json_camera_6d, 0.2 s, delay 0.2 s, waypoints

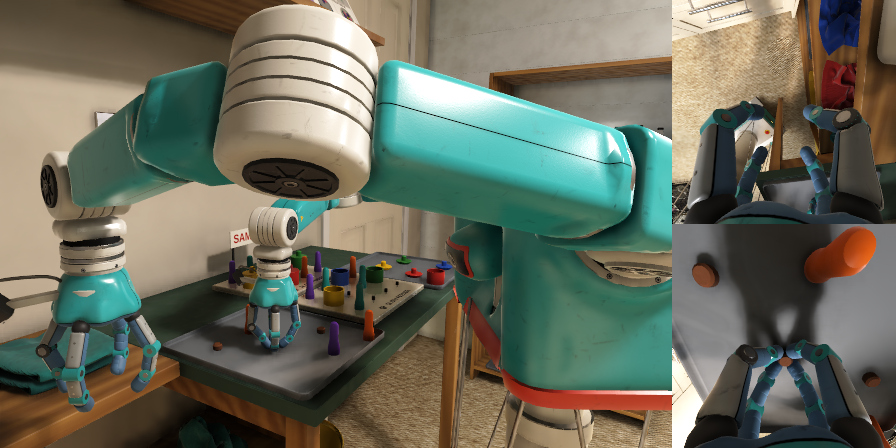R -113 215 816, -2 99 16, 98 -1 20, 11, tips 0 -10 122, 13 0 122, 0 14 122, -12 0 122. L -254 171 488, -2 99 16, -100 -1 -5, 60, tips 0 37 123, 37 0 123, 0 -37 123, -37 0 123. Base. Camera 363, 1 -99 -16
{"right": {"position": [-0.113, 0.215, 0.816], "rotation": [-0.204, -0.159, 0.966, 0.979, -0.011, 0.205], "gripper": 0.011, "thumb": [0.000, -0.010, 0.122], "index": [0.013, 0.000, 0.122], "middle": [0.000, 0.014, 0.122], "ring": [-0.012, 0.000, 0.122]}, "left": {"position": [-0.254, 0.171, 0.488], "rotation": [0.053, 0.161, -0.986, -0.998, -0.008, -0.055], "gripper": 0.060, "thumb": [0.000, 0.037, 0.123], "index": [0.037, 0.000, 0.123], "middle": [0.000, -0.037, 0.123], "ring": [-0.037, 0.000, 0.123]}, "base": [0.000, 0.000, 0.000]}

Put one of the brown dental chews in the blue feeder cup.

{"right": {"position": [-0.113, 0.210, 0.815], "rotation": [-0.194, -0.167, 0.967, 0.981, -0.019, 0.194], "gripper": 0.000, "thumb": [0.000, -0.001, 0.118], "index": [-0.002, 0.000, 0.115], "middle": [0.000, 0.000, 0.115], "ring": [0.001, 0.000, 0.115]}, "left": {"position": [-0.255, 0.171, 0.487], "rotation": [0.061, 0.156, -0.986, -0.998, 0.000, -0.062], "gripper": 0.060, "thumb": [0.000, 0.037, 0.123], "index": [0.037, 0.000, 0.123], "middle": [0.000, -0.037, 0.123], "ring": [-0.037, 0.000, 0.123]}, "base": [0.000, 0.000, 0.001]}
